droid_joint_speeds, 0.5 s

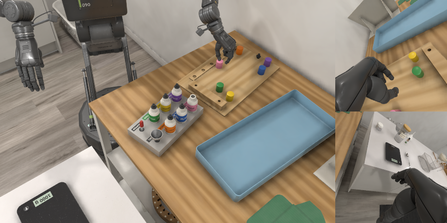R joints 119 51 -105 106 -102 71 -122, 517 -220 317, 0 0 -100, 100 0 0, 96, tips 15 -12 123, 21 106 124, 4 106 125, -13 107 122, -28 104 102. L joints 78 96 -89 115 49 -62 73, 379 535 136, 1 2 -100, -76 -65 -2, 10, tips 15 -29 124, 15 -65 125, 7 -43 74, -10 -40 66, -21 -39 59. Torso joints 313. Base. Camera 1396 43 1081, -62 14 -77, 22 98 0

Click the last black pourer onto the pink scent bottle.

[-0.01, 0.00, 0.00, 0.00, -0.01, -0.01, 0.00, 0.00, 0.000, 0.000, 0.000, 0.000, 0.000, 0.000, 0.000, 0.000, 0.000, 0.000, 0.000, 0.000, 0.000, 0.000, 0.000, 0.01, 0.21, -0.20, -0.46, 0.13, 0.35, -0.14, 0.89, 0.000, 0.000, 0.000, 0.000, 0.000, 0.000, 0.000, 0.000, 0.000, 0.000, 0.000, 0.000, 0.000, 0.000, 0.000, 0.003, 0.000, 0.000, 0.000]
